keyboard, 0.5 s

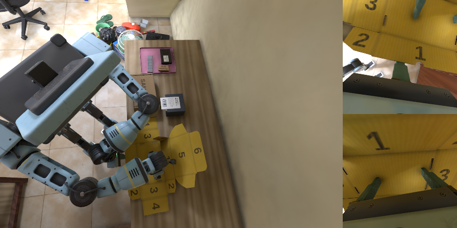R 24 1007 87, -10 99 -3, 32 0 -95, 110. L -135 1007 136, 42 90 7, 17 0 -99, 0. Base. Camera 1022, 11 92 37, 99 -12 0

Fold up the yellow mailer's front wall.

R> f3 L> d22 r31 w7 k4 e2 l1
